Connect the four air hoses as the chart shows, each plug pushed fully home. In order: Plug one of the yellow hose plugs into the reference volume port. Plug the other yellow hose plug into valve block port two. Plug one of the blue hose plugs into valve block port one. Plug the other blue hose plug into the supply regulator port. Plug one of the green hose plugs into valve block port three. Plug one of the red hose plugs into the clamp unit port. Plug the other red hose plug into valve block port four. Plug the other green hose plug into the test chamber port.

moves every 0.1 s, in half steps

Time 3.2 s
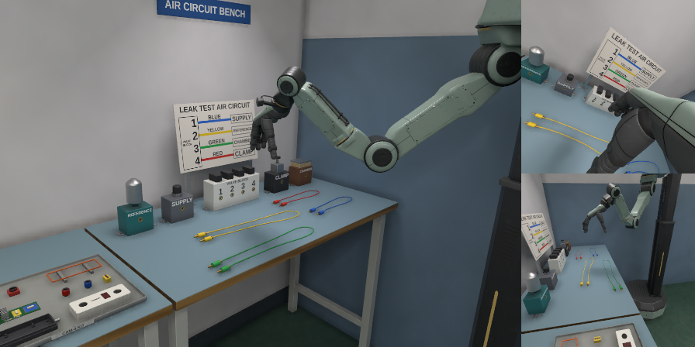C517 R507582569500600500455500589115t519487648i527625649m505626650r484626645e593576541

hold
Rm500498500
Ri497500500m500477498r500488501
Ri495500500m501448482r500451492
Ri493500499m502437455r502430465
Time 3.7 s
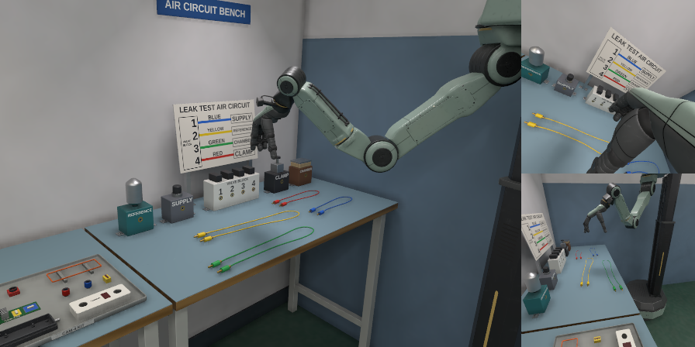C517 R507582569500600500455500589105t519487648i524625649m505597645r484605646e593576541

Rm502456450r503442438
Rm502482466r503475446
Rr501496472
Rm500498492r500500492
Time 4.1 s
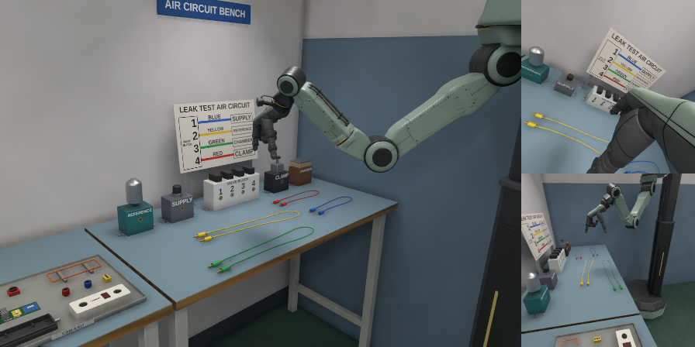C517 R507582569500600500455500589081t520487647i520621650m508553595r486549582e593576541

Ri500501500m500499494
R501506502496500501500t500503501i500497500m500500496
R501516502488500503500t500507501i500493500
R502522506477502508500t500510501i500491500
